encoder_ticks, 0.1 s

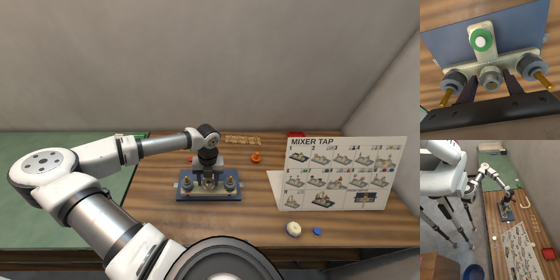R joints -77 100 100 128 81 81 120, 573 88 882, -15 -3 -99, 21 -98 0, 56. Torso joints 651. Base. Head 11 45. Camera 250 16 1446, 70 14 -70, 20 -98 0
1170,3180,3183,3503,2966,2967,3409,56,651,0,0,2048,2177,2556

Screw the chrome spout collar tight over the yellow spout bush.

1130,3184,3184,3520,2965,2917,3106,56,651,0,0,2048,2178,2555
